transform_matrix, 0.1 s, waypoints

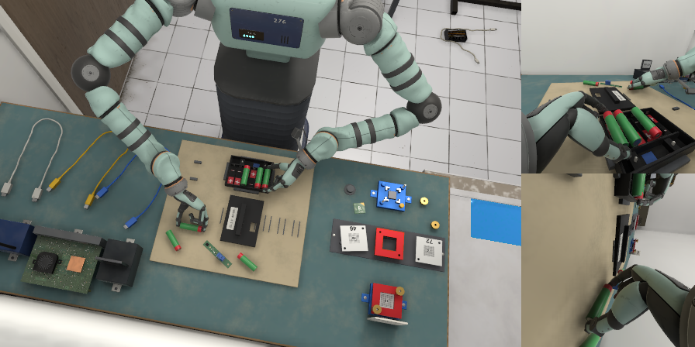R 577 -127 22, 74 -3 -67, 4 100 0, 42, tips 12 1 105, 13 75 105, 5 36 62. L 401 65 36, 4 -79 -61, -100 0 -7, 43, tips 13 -2 105, 13 -77 105, 6 -38 53. Base. Camera 842 96 1200, -36 -4 -93, -17 99 2
right matrix: -0.672 0.036 0.740 0.577 0.024 0.999 -0.027 -0.127 -0.740 -0.001 -0.672 0.022; gripper: 0.042; thumb: 0.012 0.001 0.105; index: 0.013 0.075 0.105; middle: 0.005 0.036 0.062
left matrix: -0.061 -0.997 0.042 0.401 -0.615 0.004 -0.789 0.065 0.786 -0.073 -0.613 0.036; gripper: 0.043; thumb: 0.013 -0.002 0.105; index: 0.013 -0.077 0.105; middle: 0.006 -0.038 0.053
base: 0.000 0.000 0.000

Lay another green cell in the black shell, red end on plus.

right matrix: -0.674 0.023 0.739 0.577 0.014 1.000 -0.018 -0.127 -0.739 -0.002 -0.674 0.021; gripper: 0.037; thumb: 0.012 0.004 0.105; index: 0.013 0.072 0.105
left matrix: -0.061 -0.997 0.042 0.400 -0.615 0.004 -0.789 0.065 0.786 -0.073 -0.613 0.037; gripper: 0.051; thumb: 0.013 0.004 0.105; index: 0.013 -0.083 0.105; middle: 0.006 -0.037 0.057
